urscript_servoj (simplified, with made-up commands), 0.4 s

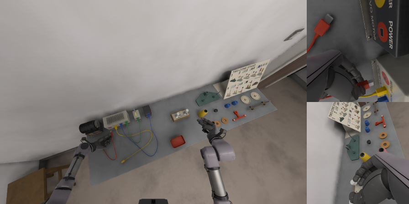R joints -30 15 133 0 -55 120, 392 -307 286, 73 53 -43, 28 -80 -53, 22, tips 15 28 124, 22 66 125, 5 65 125, -11 40 66, -27 38 59. L joints -20 32 82 87 -46 95, 329 357 47, 66 -74 -14, 11 -9 99, 6, tips 15 -35 124, 21 -57 126, 5 -57 125, -12 -43 56, -28 -40 50. Torso joints 628. Base. Head 0 65. Camera 221 0 938, 42 0 -91, 0 -100 0
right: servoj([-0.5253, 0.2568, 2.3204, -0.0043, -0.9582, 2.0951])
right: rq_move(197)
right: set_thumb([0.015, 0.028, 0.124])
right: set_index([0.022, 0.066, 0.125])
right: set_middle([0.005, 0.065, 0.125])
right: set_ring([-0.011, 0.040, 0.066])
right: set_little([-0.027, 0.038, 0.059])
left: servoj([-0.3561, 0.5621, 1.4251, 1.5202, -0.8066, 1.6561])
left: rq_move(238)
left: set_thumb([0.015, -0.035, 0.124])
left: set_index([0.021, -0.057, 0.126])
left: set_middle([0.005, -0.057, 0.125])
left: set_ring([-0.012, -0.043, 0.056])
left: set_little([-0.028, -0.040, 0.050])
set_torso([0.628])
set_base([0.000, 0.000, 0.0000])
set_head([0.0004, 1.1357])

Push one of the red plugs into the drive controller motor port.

right: set_ring([-0.012, 0.040, 0.065])
left: servoj([-0.2796, 0.5585, 1.3548, 1.5242, -0.8440, 1.6515])
left: rq_move(255)
left: set_thumb([0.020, -0.061, 0.113])
left: set_index([0.020, -0.040, 0.119])
left: set_middle([0.005, -0.045, 0.119])
set_head([-0.0009, 1.1355])
